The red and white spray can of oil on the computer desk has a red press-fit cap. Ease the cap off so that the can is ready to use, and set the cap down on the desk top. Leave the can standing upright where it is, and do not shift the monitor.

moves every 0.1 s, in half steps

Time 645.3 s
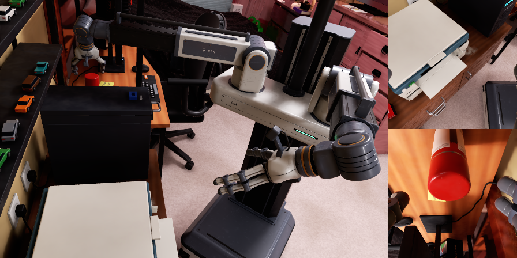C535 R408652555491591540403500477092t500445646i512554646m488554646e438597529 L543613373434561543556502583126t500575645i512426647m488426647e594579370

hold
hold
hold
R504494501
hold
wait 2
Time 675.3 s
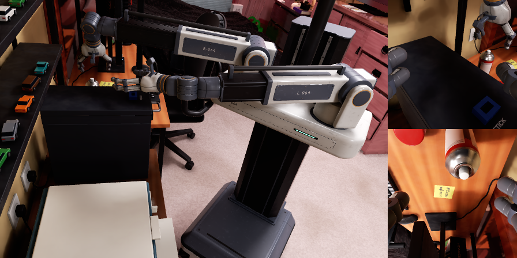C535 R414647556491591539403500477091t500445645i512554646m488553647e445594530 L460621484415521548549500587093t500555645i512446647m488446647e537606458

R519460492
R510480498
hold
R503496500
hold
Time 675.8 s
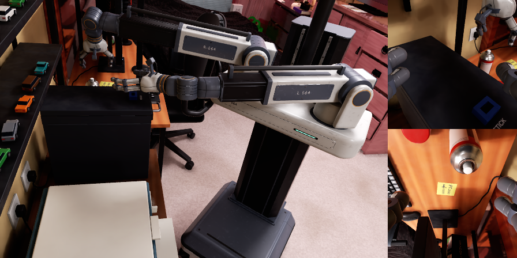C535 R416644556491591540403500477091t500445645i512554646m488553647e447590529 L460621484415521548549500587093t500555645i512446647m488446647e537606458

hold
hold
hold
hold
hold
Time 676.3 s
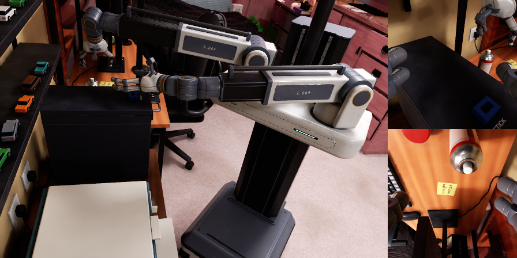C535 R416644556491591540403500477091t500445645i512554646m488553647e447590529 L460621484415521548549500587093t500555645i512446647m488446647e537606458

done
